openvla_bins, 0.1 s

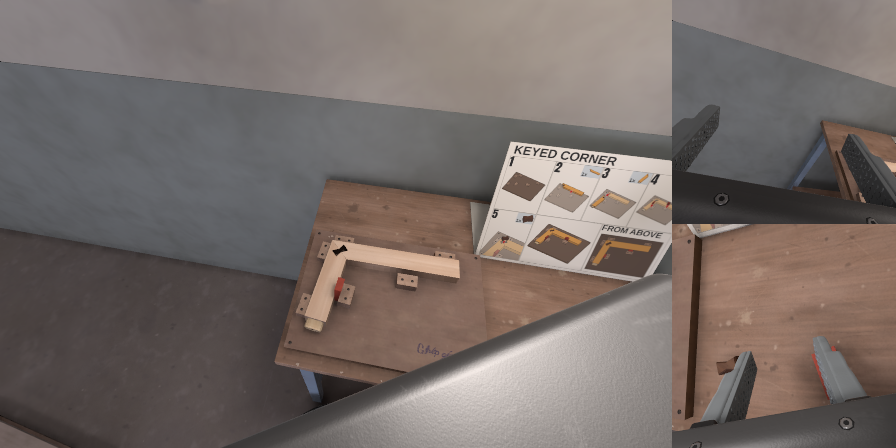R 534 230 614, -20 6 98, 98 11 19, 52. L -512 19 374, 30 -60 74, 95 18 -24, 110. Base. Head -20 54. Camera 742, 0 -59 -81

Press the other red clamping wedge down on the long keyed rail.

135 143 123 131 132 116 120 128 128 128 128 128 128 255 128 128 128 128 128
